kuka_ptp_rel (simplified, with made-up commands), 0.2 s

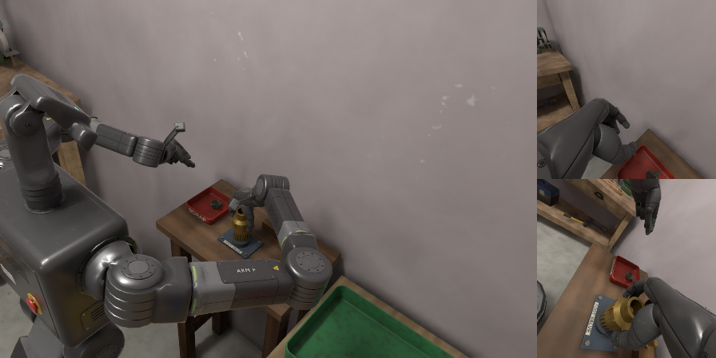R joints 77 36 -85 91 94 -53 -25, 486 -58 95, 0 0 -100, 27 96 0, 63, tips 15 8 125, 24 86 126, 6 86 125, -10 40 67, -21 40 59. L joints 73 44 -82 124 25 -102 150, 502 182 177, 60 -28 -75, -42 -91 0, 15, tips 14 -26 124, 15 -68 126, 7 -43 74, -10 -40 66, -21 -39 60. Torso joints 352. Base. Camera -246 -673 1040, 63 46 -63, 64 -77 8

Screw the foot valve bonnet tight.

R: PTP_REL {A1 -0.89, A2 -4.70, A3 3.23, A4 -9.58, A5 9.77, A6 -11.60, A7 -24.65}
R: GRIP(62.4)
L: GRIP(14.8)
